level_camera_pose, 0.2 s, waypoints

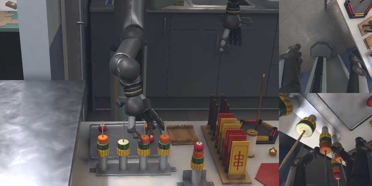R 30 717 1259, 24 95 -20, 62 1 79, 28, tips 0 -24 145, 23 85 142, 0 22 146, -23 84 143. L 415 575 1839, 0 100 0, -57 0 -82, 126, tips 0 76 145, 23 -74 147, 0 -74 147, -23 -74 147. Base. Camera 855, 1 41 91, 100 -2 0
R507679565524595480562501579028t500500500i500500500m500500500r500500500 L604644710500600500443500418126t500500500i500500500m500500500r500500500 B500500500

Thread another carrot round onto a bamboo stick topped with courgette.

R507679565524595481563500578027t500499500m500501500 B500500501
